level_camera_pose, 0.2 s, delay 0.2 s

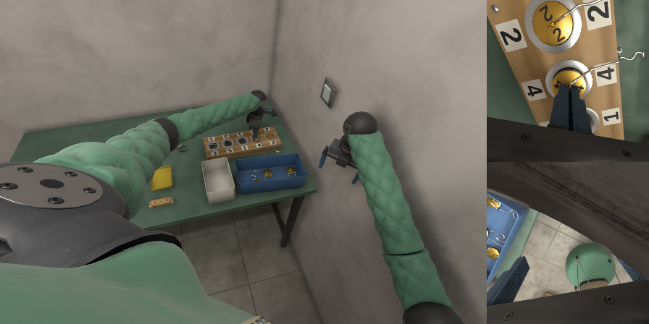R 330 653 508, 0 100 0, 82 0 -58, 110. L 60 830 896, 0 100 0, -23 0 -97, 2. Camera 901, 0 76 65, 100 0 0
R582663377500600500582500442110 L515707474500600500477500403002

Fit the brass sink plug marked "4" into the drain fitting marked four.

L515710474500600500477500403000
